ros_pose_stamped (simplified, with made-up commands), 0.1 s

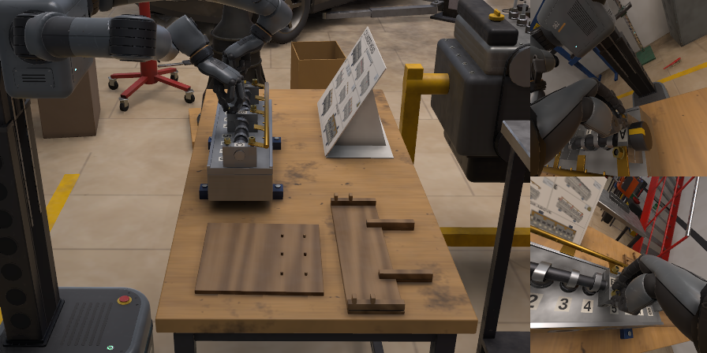R 519 -61 184, 6 -3 -100, 91 -40 7, 7, tips 16 35 123, 25 60 125, 6 56 124, -14 43 56. L 522 148 185, -7 -3 -100, 93 36 -8, 7, tips 18 -36 123, 25 -60 124, 6 -58 124, -14 -43 57. Base. Camera 618 -1826 865, 0 89 -45, 100 1 0
right_pose: {position: {x: 0.5186, y: -0.0610, z: 0.1837}, orientation: {x: 0.836, y: 0.548, z: 0.017, w: 0.028}}
right_gripper: {position: 0.0070}
right_thumb: {thumb_x: 0.0159, thumb_y: 0.0346, thumb_z: 0.1229}
right_index: {index_x: 0.0247, index_y: 0.0602, index_z: 0.1250}
right_middle: {middle_x: 0.0056, middle_y: 0.0560, middle_z: 0.1238}
right_ring: {ring_x: -0.0135, ring_y: 0.0426, ring_z: 0.0565}
left_pose: {position: {x: 0.5222, y: 0.1481, z: 0.1849}, orientation: {x: -0.563, y: -0.826, z: 0.033, w: 0.020}}
left_gripper: {position: 0.0068}
left_thumb: {thumb_x: 0.0180, thumb_y: -0.0357, thumb_z: 0.1232}
left_index: {index_x: 0.0247, index_y: -0.0598, index_z: 0.1241}
left_middle: {middle_x: 0.0056, middle_y: -0.0581, middle_z: 0.1238}
left_ring: {ring_x: -0.0135, ring_y: -0.0426, ring_z: 0.0565}
base: {forward: 0.0000, left: 0.0000, turn_left: 0.000}

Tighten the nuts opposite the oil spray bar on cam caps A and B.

right_pose: {position: {x: 0.5196, y: -0.0582, z: 0.1867}, orientation: {x: 0.820, y: 0.571, z: 0.022, w: 0.030}}
right_gripper: {position: 0.0106}
right_thumb: {thumb_x: 0.0159, thumb_y: 0.0326, thumb_z: 0.1229}
right_index: {index_x: 0.0247, index_y: 0.0620, index_z: 0.1250}
right_middle: {middle_x: 0.0056, middle_y: 0.0588, middle_z: 0.1239}
right_ring: {ring_x: -0.0134, ring_y: 0.0423, ring_z: 0.0567}
left_pose: {position: {x: 0.5216, y: 0.1491, z: 0.1868}, orientation: {x: -0.541, y: -0.840, z: 0.033, w: 0.019}}
left_gripper: {position: 0.0096}
left_thumb: {thumb_x: 0.0180, thumb_y: -0.0347, thumb_z: 0.1222}
left_index: {index_x: 0.0247, index_y: -0.0618, index_z: 0.1241}
left_middle: {middle_x: 0.0056, middle_y: -0.0611, middle_z: 0.1238}
left_ring: {ring_x: -0.0134, ring_y: -0.0423, ring_z: 0.0567}
